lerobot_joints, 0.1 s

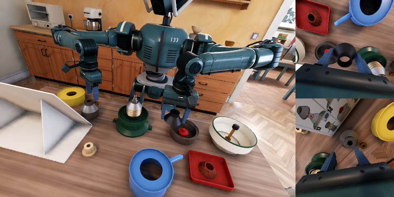R joints 85 65 -82 123 -91 94 -86, 376 -261 133, 0 0 -100, -59 -80 0, 58. L joints 106 32 -104 100 -78 83 -114, 454 111 160, 1 0 -100, 0 -100 0, 68. Torso joints 318. Base. Camera 852 40 481, -84 -8 -54, -17 98 13
{"right_j1.pos": 84.7, "right_j2.pos": 65.2, "right_j3.pos": -82.4, "right_j4.pos": 122.8, "right_j5.pos": -90.5, "right_j6.pos": 93.5, "right_j7.pos": -86.1, "right_grip.pos": 53, "left_j1.pos": 105.8, "left_j2.pos": 31.6, "left_j3.pos": -103.8, "left_j4.pos": 100.3, "left_j5.pos": -78.1, "left_j6.pos": 82.6, "left_j7.pos": -113.6, "left_grip.pos": 62, "t1.pos": 318.3, "forward.pos": 0.0, "left.pos": 0.0, "turn_left.pos": 0.0}

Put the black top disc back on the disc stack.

{"right_j1.pos": 83.3, "right_j2.pos": 68.7, "right_j3.pos": -82.9, "right_j4.pos": 122.5, "right_j5.pos": -92.3, "right_j6.pos": 92.1, "right_j7.pos": -91.5, "right_grip.pos": 53, "left_j1.pos": 108.6, "left_j2.pos": 25.5, "left_j3.pos": -102.1, "left_j4.pos": 100.5, "left_j5.pos": -74.4, "left_j6.pos": 83.4, "left_j7.pos": -107.6, "left_grip.pos": 53, "t1.pos": 316.7, "forward.pos": -0.1, "left.pos": 0.0, "turn_left.pos": 0.0}
